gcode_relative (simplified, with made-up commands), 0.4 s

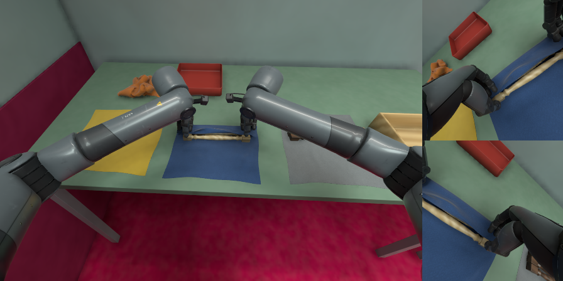R 615 -122 42, -26 2 -96, 96 -5 -27, 20, tips 17 28 124, 25 65 125, 6 65 124, -14 66 121. L 609 85 43, -26 0 -96, -96 4 26, 21, tips 17 -28 124, 25 -65 125, 6 -65 125, -14 -65 121. Base. Head 0 49. Camera 128 0 536, 66 0 -75, 0 -100 0

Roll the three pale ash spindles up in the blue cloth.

T1 G91 G1 X-3.6 Y0.0 Z0.2 A0.0 B0.0 C0.0 S20.8
T2 G91 G1 X-3.9 Y0.1 Z-0.5 A0.0 B0.0 C0.0 S20.7
